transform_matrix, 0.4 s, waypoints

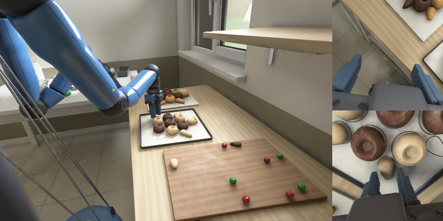R 535 15 33, 1 0 -100, -97 -25 -1, 34. L 438 252 173, 52 5 -85, 10 -100 0, 94. Base. Camera 12 -675 459, 59 68 -43, 74 -67 -6
right matrix: 0.251 -0.968 0.009 0.535 -0.968 -0.251 -0.003 0.015 0.005 -0.007 -1.000 0.033; gripper: 0.034
left matrix: 0.849 0.097 0.520 0.438 0.083 -0.995 0.050 0.252 0.523 0.001 -0.853 0.173; gripper: 0.094
base: 0.000 0.000 0.000

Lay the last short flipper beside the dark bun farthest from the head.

right matrix: 0.387 -0.922 0.010 0.523 -0.922 -0.387 -0.001 -0.006 0.005 -0.009 -1.000 0.083; gripper: 0.041
left matrix: 0.848 0.097 0.520 0.438 0.083 -0.995 0.050 0.252 0.523 0.001 -0.853 0.173
